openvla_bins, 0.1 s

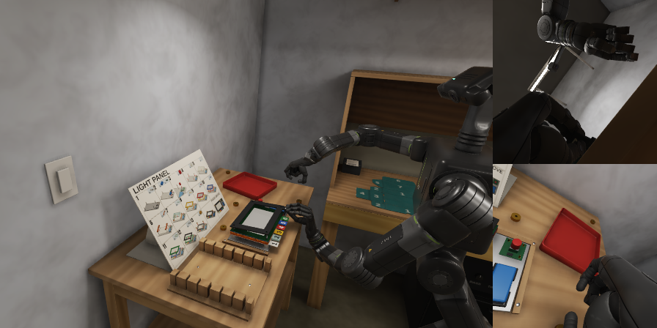R 222 81 1264, -6 92 38, -74 -30 61, 18, tips 17 24 107, 17 70 107, 6 43 74, -10 41 66, -22 39 59. L 175 186 1145, -93 -37 8, -35 91 21, 0, tips 15 -38 124, 20 -54 126, 4 -52 125, -12 -48 122, -27 -49 109. Base. Camera 656, 6 -93 -37

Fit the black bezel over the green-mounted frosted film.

128 128 128 128 128 128 48 128 128 128 128 128 128 128 128 128 128 128 128 128 128 128 128 130 129 128 128 128 0 128 128 128 128 128 128 128 128 128 128 128 128 128 128 128 128 128 128
